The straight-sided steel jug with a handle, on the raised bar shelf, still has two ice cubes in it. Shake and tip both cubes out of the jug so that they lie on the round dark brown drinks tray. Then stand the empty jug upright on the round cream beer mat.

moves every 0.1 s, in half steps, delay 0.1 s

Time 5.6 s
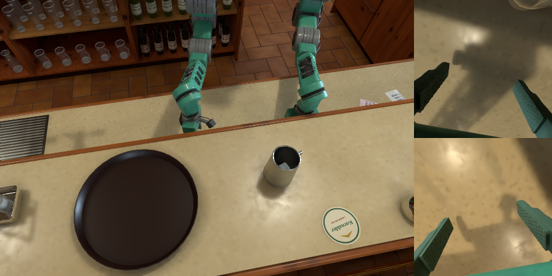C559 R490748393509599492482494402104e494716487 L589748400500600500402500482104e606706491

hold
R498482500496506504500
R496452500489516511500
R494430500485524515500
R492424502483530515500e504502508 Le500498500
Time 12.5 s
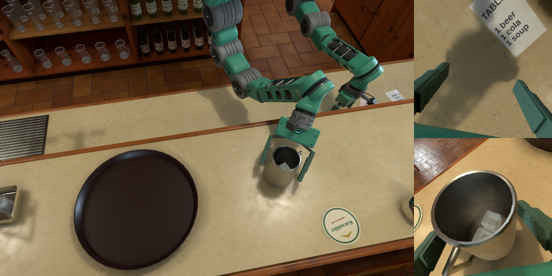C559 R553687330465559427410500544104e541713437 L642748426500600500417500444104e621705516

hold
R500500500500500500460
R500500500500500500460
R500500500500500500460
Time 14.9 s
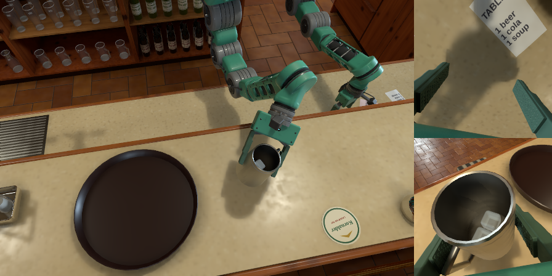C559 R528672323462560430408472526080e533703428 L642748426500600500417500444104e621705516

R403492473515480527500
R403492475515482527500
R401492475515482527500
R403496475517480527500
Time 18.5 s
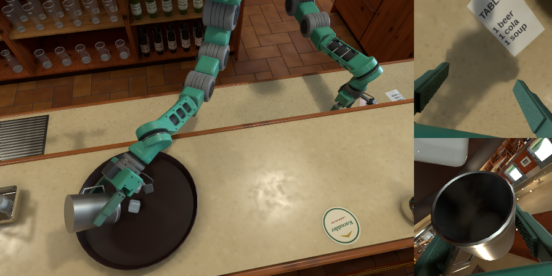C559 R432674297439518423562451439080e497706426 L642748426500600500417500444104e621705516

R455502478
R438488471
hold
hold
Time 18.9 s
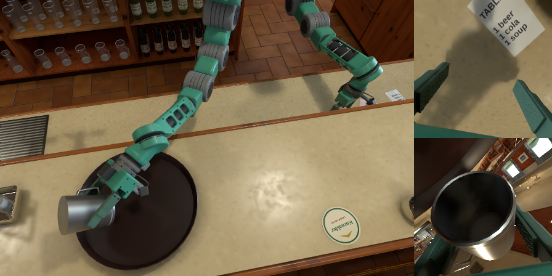C559 R425674293439517423563451440080e493702423 L642748426500600500417500444104e621705516

hold
R502492500508500494500
R504486500517500487500
R508484502521500483500
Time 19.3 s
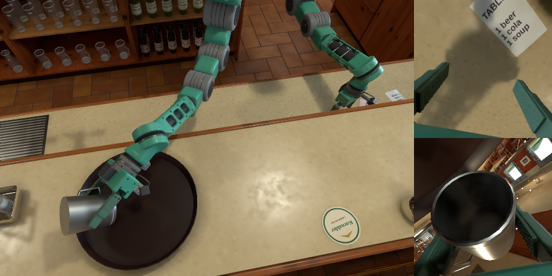C559 R426673294440525424560452437080e493698422 L642748426500600500417500444104e621705516

R510490503523500481500
R512488503523500481500
R510486503517502477500
R506492502488520459500
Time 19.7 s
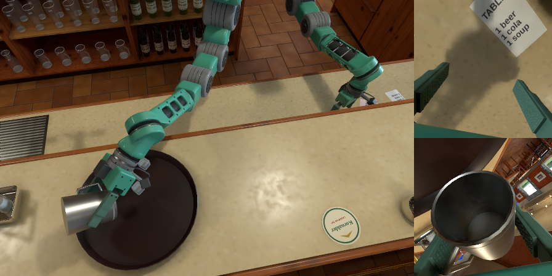C559 R428671294445545429553454429080e492687418 L642748426500600500417500444104e621705516

R502498502457540436500
R502500502440550427500
R504498500440548429500
R528496497459530450500
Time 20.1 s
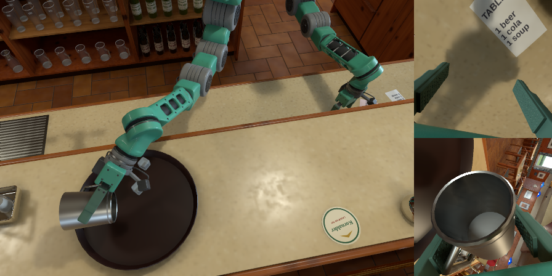C559 R429671295446547430499417445080e491687417 L642748426500600500417500444104e621705516

R558494497479512471500
R584492496487502479500
R600492495487500477500
R608492495487500475500
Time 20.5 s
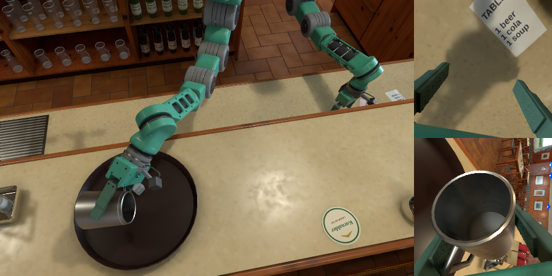C559 R445670294452548427478412457080e497690417 L642748426500600500417500444104e621705516

R612494494487500473500
R614496494487500473500
R614498494489500473500
R614498494489502473500
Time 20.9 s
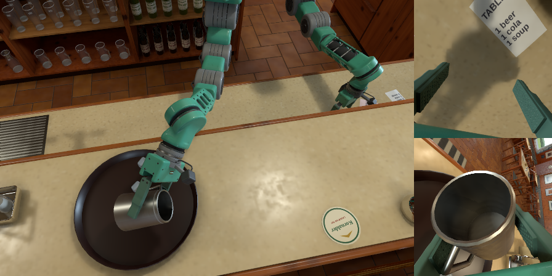C559 R469669293461550422460415465080e505693418 L642748426500600500417500444104e621705516

R614498494489502473500
R614498494491500472500
R612500494493500470500
R612498494493502470500
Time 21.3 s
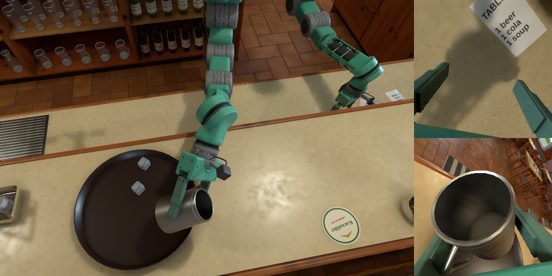C559 R493669293471552419442423471080e513695418 L642748426500600500417500444104e621705516

R614500494493502472500
R614502496495502472500
R612504496495502470500
R612502496497502470500
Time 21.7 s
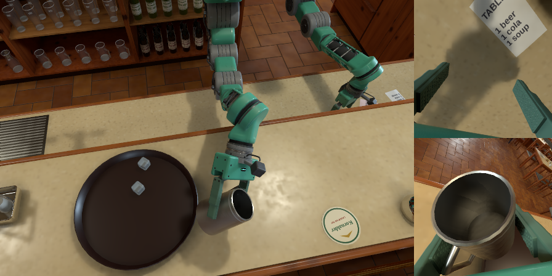C559 R517670292481553418427437476080e522695418 L642748426500600500417500444104e621705516

R614502496497502472500
R614502496497502472500
R616506496498502470500
R614506496498502470500
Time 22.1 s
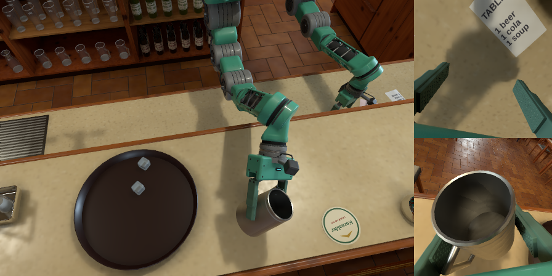C559 R541671292491555417414453478080e530693417 L642748426500600500417500444104e621705516

R614504496498502470500
R614510496501502472500
R612512498503502472500
R614514498503502472500
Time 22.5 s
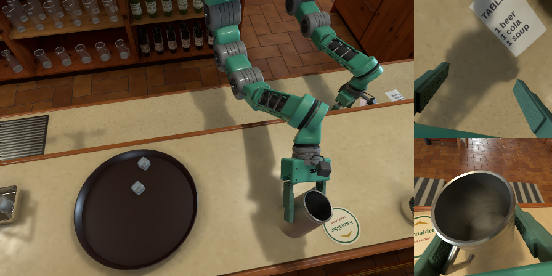C559 R566673291501557418406473480080e539690417 L642748426500600500417500444104e621705516

R612516498505504472500
R602520499505504474500
R590522499503502476500
R570532498503502480500
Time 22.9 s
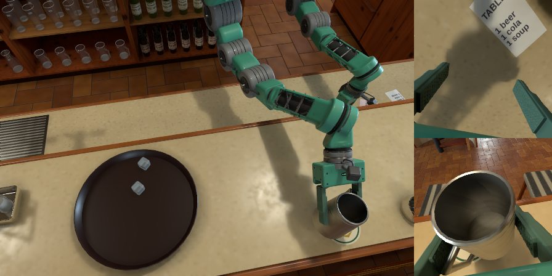C559 R588677291511559420402492482080e546687417 L642748426500600500417500444104e621705516

R546534500503502486500
R522534499502500492500
R506530500
R498524500
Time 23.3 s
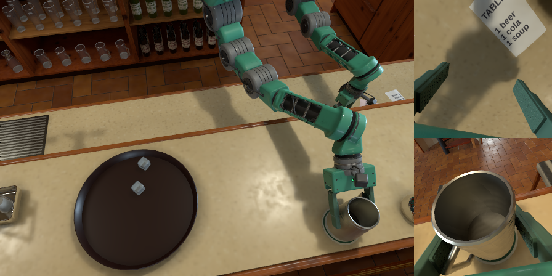C559 R594684291514559421402500482080e548688417 L642748426500600500417500444104e621705516

R498514500
hold
R500502500
hold
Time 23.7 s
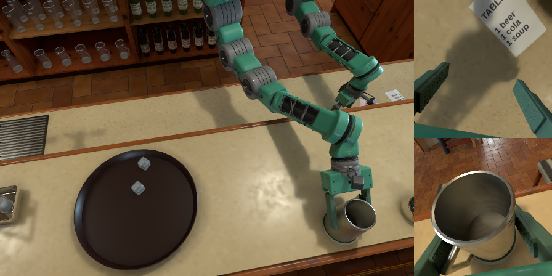C559 R594686291514559420402500482080e547691418 L642748426500600500417500444104e621705516

hold
R500502500500502500524
hold
R500502498500500500500
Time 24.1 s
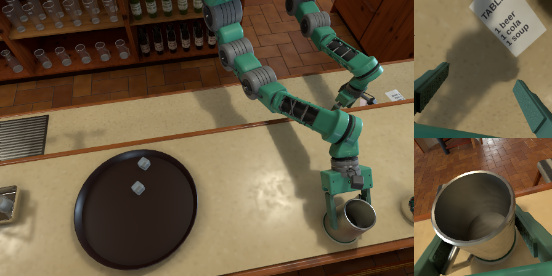C559 R594686291514559420401500483080e547691418 L642748426500600500417500444104e621705516

hold
R500500500
hold
hold
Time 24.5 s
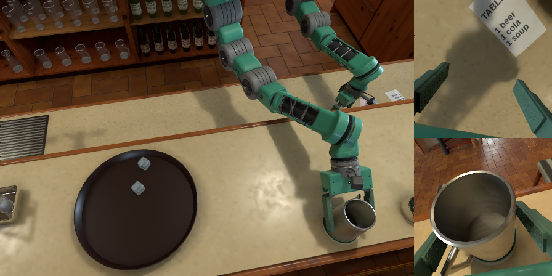C559 R594687291514559420402500483104e547691418 L642748426500600500417500444104e621705516

hold
R499490512
R494472536
R491454561
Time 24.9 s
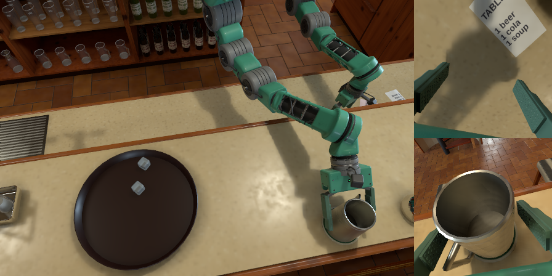C559 R593685293514559420402500483104e547692418 L642748426500600500417500444104e621705516

R488442577502500500500
R486436583504500502500
R484432585508500502500
R486438579510500501500
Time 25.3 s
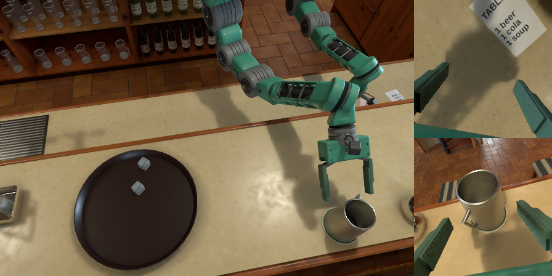C559 R590671311514560422402500482104e547695424 L642748426500600500417500444104e621705516

R489442569510500501500
R492460548
R495482522
R498498504
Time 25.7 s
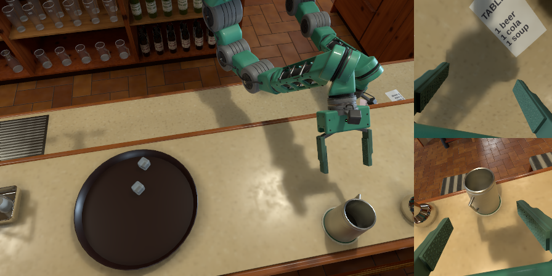C559 R588663322514564424402500482104e548692426 L642748426500600500417500444104e621705516

hold
hold
hold
hold
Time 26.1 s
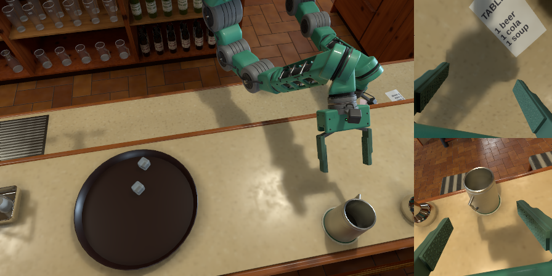C559 R588663322514564424402500482104e548691426 L642748426500600500417500444104e621705516

hold
hold
hold
hold
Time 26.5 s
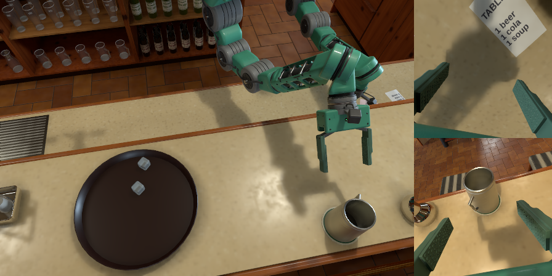C559 R588663322514564424402500482104e548691426 L642748426500600500417500444104e621705516

hold
hold
hold
hold
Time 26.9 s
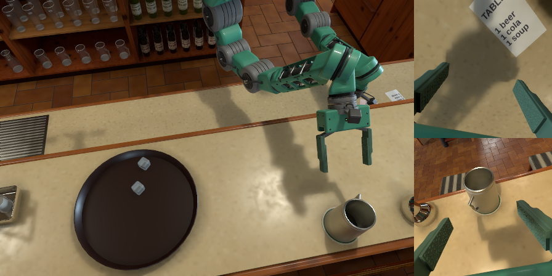C559 R588663322514564424402500482104e548691426 L642748426500600500417500444104e621705516

hold
hold
hold
hold
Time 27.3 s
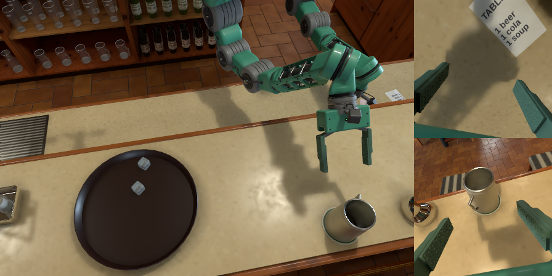C559 R588663322514564424402500482104e548691426 L642748426500600500417500444104e621705516

done
